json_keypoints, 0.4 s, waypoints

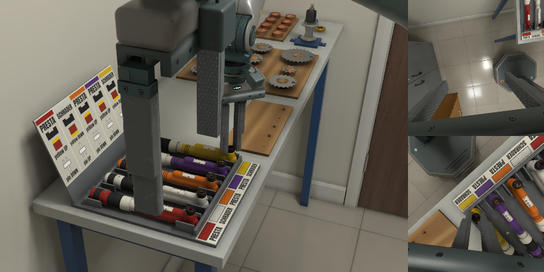R 495 -42 911, -1 0 -100, 75 66 0, 19. L 360 500 1252, 0 0 -100, 0 -100 0, 128. Base. Camera 179 886 1542, 32 -79 -53, -92 -38 1
{"right": {"points": [495.3, -42.9, 1030.6, 480.2, -55.3, 910.7, 509.3, -29.7, 910.6]}, "left": {"points": [360.1, 500.1, 1372.2, 359.9, 425.9, 1252.3, 359.9, 573.9, 1252.1]}, "base": [0.0, 0.0, 0.000]}

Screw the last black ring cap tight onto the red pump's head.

{"right": {"points": [495.6, -42.9, 1027.7, 477.1, -58.5, 907.7, 513.5, -26.3, 907.7]}, "left": {"points": [360.1, 500.1, 1372.1, 360.0, 426.0, 1252.2, 360.0, 574.0, 1252.0]}, "base": [0.0, -0.2, 0.000]}
